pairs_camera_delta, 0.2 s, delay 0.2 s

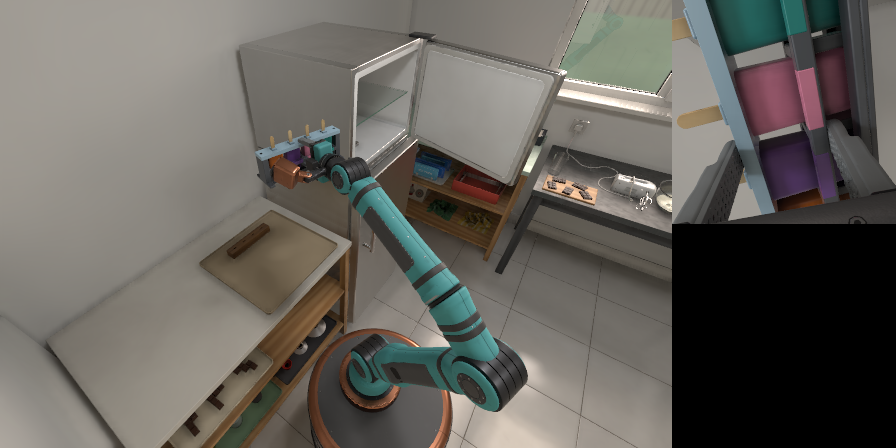R -98 -221 977, -61 -43 67, 9 80 59, 63. Base. Camera 1835, 0 -74 -67

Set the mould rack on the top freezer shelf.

position x=+71 y=-52 z=+0 rotation rx=+0.6 ry=+3.5 rz=+3.6 grip=-8 | base forward=+0 left=+0 turn_left=+0.0
